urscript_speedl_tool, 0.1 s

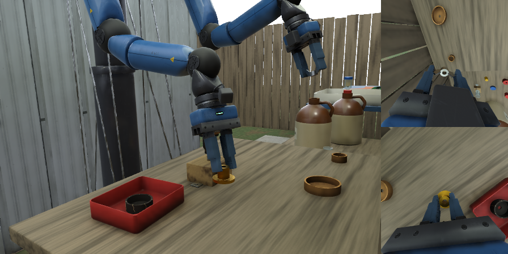R 63 215 628, 15 94 -30, -89 0 -45, 25. L 344 30 886, 24 93 -28, -40 36 84, 51. Base. Camera 303, -1 20 98, 100 4 0

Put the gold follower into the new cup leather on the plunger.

speedl(in_tool([-0.042, -0.044, -0.203, 0.05, -0.01, -0.14]), a=5) # right
rq_move(203) # right
speedl(in_tool([0.000, 0.000, 0.000, 0.00, 0.00, 0.00]), a=5) # left
rq_move(144) # left
set_base([0.000, 0.000, 0.00])
